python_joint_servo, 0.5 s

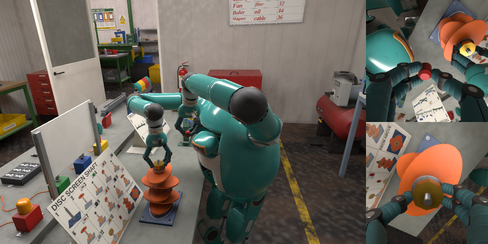R joints 95 43 -63 115 96 -97 -82, 358 -40 1021, 1 0 -100, -100 8 -1, 40, tips 0 -29 145, 12 28 146, -12 28 146. L joints 127 60 -72 128 130 -70 -94, 238 10 1158, -5 -29 -96, 98 -19 0, 11, tips 0 14 145, 12 -15 146, -12 -13 146. Torso joints 478. Base. Camera 678 806 1580, -43 -82 -38, -88 48 -4
right.servo_j([1.660, 0.752, -1.099, 2.013, 1.684, -1.699, -1.440])
right.gripper.move(0.040)
right.move_thumb(0.000, -0.029, 0.145)
right.move_index(0.012, 0.028, 0.146)
right.move_middle(-0.012, 0.028, 0.146)
left.servo_j([2.223, 1.049, -1.257, 2.243, 2.262, -1.221, -1.648])
left.gripper.move(0.011)
left.move_thumb(0.000, 0.014, 0.145)
left.move_index(0.012, -0.015, 0.146)
left.move_middle(-0.012, -0.013, 0.146)
torso.move(0.478)
base.move(0.000, 0.000, 0.000)

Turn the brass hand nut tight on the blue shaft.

right.servo_j([1.705, 0.771, -1.147, 2.015, 1.712, -1.656, -0.311])
right.gripper.move(0.025)
right.move_thumb(0.000, -0.017, 0.142)
right.move_index(0.012, 0.019, 0.144)
right.move_middle(-0.012, 0.019, 0.144)
left.servo_j([2.227, 1.051, -1.255, 2.244, 2.264, -1.223, -1.646])
left.gripper.move(0.000)
left.move_thumb(0.000, -0.001, 0.139)
left.move_index(0.012, -0.003, 0.141)
left.move_middle(-0.012, -0.003, 0.142)
torso.move(0.477)
